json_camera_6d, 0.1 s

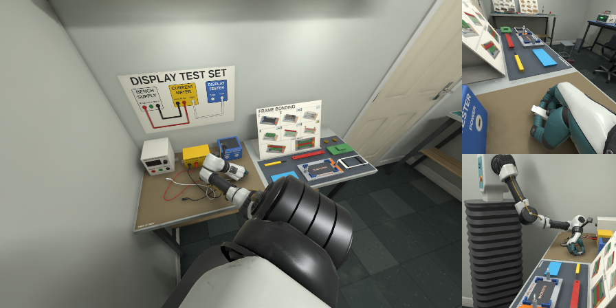R 55 101 889, 22 24 95, 91 30 -29, 2, tips 18 34 105, 19 58 107, 6 43 70, -10 40 64, -21 39 57. Base. Head -55 46. Camera 706, 0 -69 -72
{"arm": {"position": [0.055, 0.101, 0.889], "rotation": [0.349, -0.924, 0.155, 0.911, 0.296, -0.287], "gripper": 0.002, "thumb": [0.018, 0.034, 0.105], "index": [0.019, 0.058, 0.107], "middle": [0.006, 0.043, 0.070], "ring": [-0.010, 0.040, 0.064], "little": [-0.021, 0.039, 0.057]}, "base": [0.000, 0.000, 0.000], "head": [-0.962, 0.801]}

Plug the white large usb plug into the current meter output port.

{"arm": {"position": [0.055, 0.102, 0.890], "rotation": [0.348, -0.925, 0.153, 0.911, 0.296, -0.288], "gripper": 0.000, "thumb": [0.020, 0.053, 0.095], "index": [0.022, 0.041, 0.096], "middle": [0.006, 0.043, 0.068], "ring": [-0.010, 0.040, 0.061], "little": [-0.020, 0.040, 0.055]}, "base": [0.000, 0.000, 0.000], "head": [-0.961, 0.801]}
